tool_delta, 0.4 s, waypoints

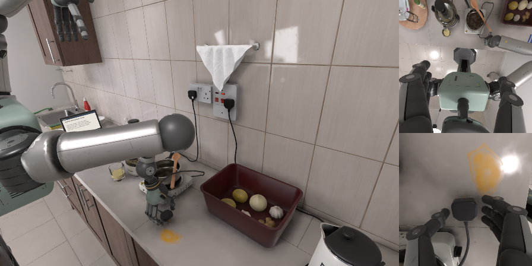R -177 656 660, 19 98 0, -68 13 -73, 62, tips 0 -40 145, 23 39 146, 0 39 146, -23 39 146. L -412 -35 767, 0 100 0, 74 0 -68, 126, tips 0 76 145, 23 -74 147, 0 -74 147, -23 -74 147. Camera 698, -2 41 91, 100 5 0

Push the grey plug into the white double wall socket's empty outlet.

R501500499500500500490t500505500i500495500m500495500r500495500 L501500500500500500500
